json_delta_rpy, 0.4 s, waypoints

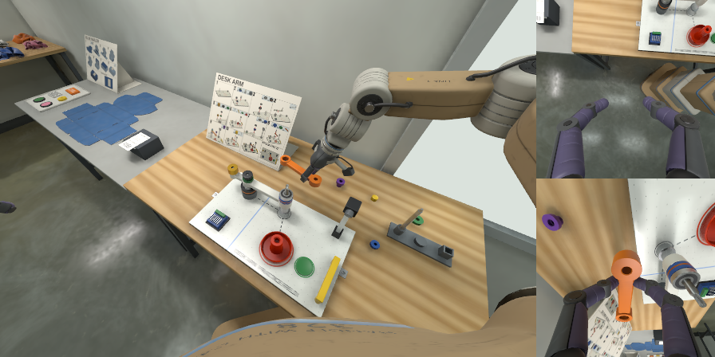R 478 -240 965, 25 14 -96, -51 86 0, 17, tips 0 -17 145, 0 17 145. L 357 357 1189, 23 -19 -95, -64 -77 0, 50, tips 0 34 146, 0 -33 147. Base. Head -13 49. Camera 94 -17 1434, 64 -15 -75, -22 -98 0

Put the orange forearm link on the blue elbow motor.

{"right": {"position": {"x": -3.8, "y": 26.2, "z": 33.3}, "rotation": {"roll": 0.0, "pitch": 0.1, "yaw": 33.1}, "grip": 0.02, "thumb": {"thumb_x": 0.0, "thumb_y": 26.6, "thumb_z": -15.0}, "index": {"index_x": 0.0, "index_y": -40.2, "index_z": -24.0}}, "left": {"position": {"x": 0.0, "y": 0.2, "z": -0.1}, "thumb": {"thumb_x": 0.0, "thumb_y": 0.7, "thumb_z": 0.0}, "index": {"index_x": 0.0, "index_y": 0.2, "index_z": 0.0}}}
